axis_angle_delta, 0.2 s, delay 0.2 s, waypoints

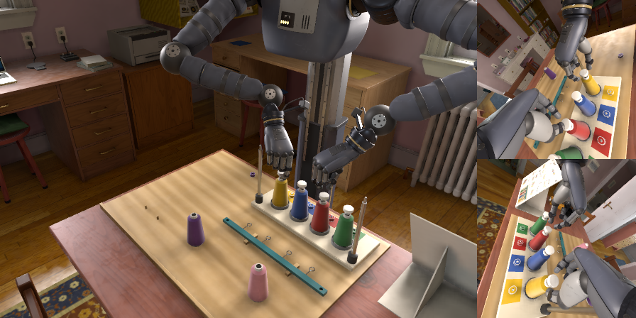R 284 91 154, 1 0 -100, 60 80 0, 20, tips 15 22 124, 15 71 125, 6 44 68, -10 41 60, -22 40 55. L 302 239 182, 0 0 -100, -69 73 0, 0, tips 15 -36 124, 16 -58 125, 6 -43 75, -10 -41 66, -22 -39 60. Base. Camera 1048 582 746, -65 -56 -52, -65 76 -1

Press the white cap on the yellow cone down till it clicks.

right position: -0.1 0.1 1.5; rotation: 0.51 0.86 0.00 0.5; gripper: 1.6; thumb: 0.0 0.4 0.0; index: 0.0 -0.4 0.0; middle: 0.0 0.0 0.7; ring: 0.0 -0.1 0.6; little: 0.1 -0.1 0.5
left position: 0.0 0.0 0.0; rotation: 0.03 -0.14 0.99 0.5; thumb: 0.0 0.0 0.0; index: 0.0 -0.1 0.0; middle: 0.0 0.0 0.0; ring: 0.0 0.0 0.0; little: 0.0 0.0 0.0
base: 0.0 0.0 0.0
